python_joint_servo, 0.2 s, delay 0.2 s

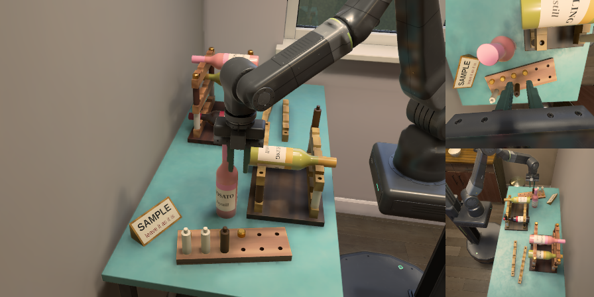R joints -33 41 76 0 63 -59, 549 243 210, 0 -1 -100, -100 -5 0, 24. Torso joints 485. Base. Camera 452 985 757, 15 -82 -55, -98 -19 1
arm.servo_j([-0.583, 0.713, 1.332, -0.003, 1.100, -1.036])
arm.gripper.move(0.024)
torso.move(0.485)
base.move(0.000, 0.000, 0.000)

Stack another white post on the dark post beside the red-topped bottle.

arm.servo_j([-0.650, 0.898, 1.046, 0.003, 1.197, -0.962])
